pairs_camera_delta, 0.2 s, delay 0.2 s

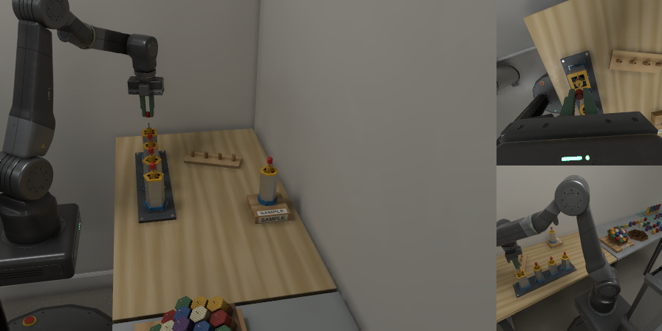R -338 -178 1628, -4 87 50, 100 2 4, 15. Base. Camera 1672, 4 -86 -50

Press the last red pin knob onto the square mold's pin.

position x=+1 y=+2 z=+1 grip=-15
